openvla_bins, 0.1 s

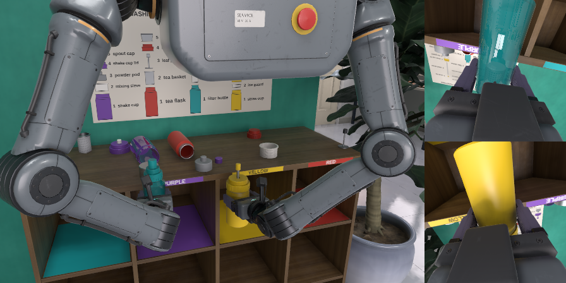R 85 182 1045, -37 -16 92, -93 12 -35, 75. L -175 162 958, -18 -17 97, -98 6 -17, 66. Base. Camera 1354, 0 -95 -32

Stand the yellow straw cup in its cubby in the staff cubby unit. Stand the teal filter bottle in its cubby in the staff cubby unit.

128 135 130 128 128 128 178 128 135 130 128 128 128 153 128 128 128
